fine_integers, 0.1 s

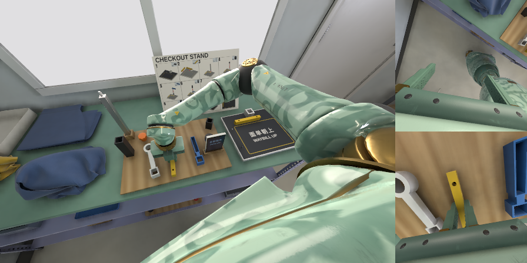R 415 -69 27, 0 0 -100, -32 -95 0, 15. L 276 366 346, 0 0 -100, 0 -100 0, 110. Base. Head -30 52. Camera 153 -38 529, 53 -31 -79, -51 -86 0
41528,-6913,2726,-30966,5128,6,1477,27562,36632,34597,31416,17,-12,11000,0,0,0,-5303,9157

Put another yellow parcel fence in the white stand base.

41542,-6978,5397,-30958,5130,-6,0,27544,36641,34609,31416,18,-3,11000,3,20,1,-5298,9157
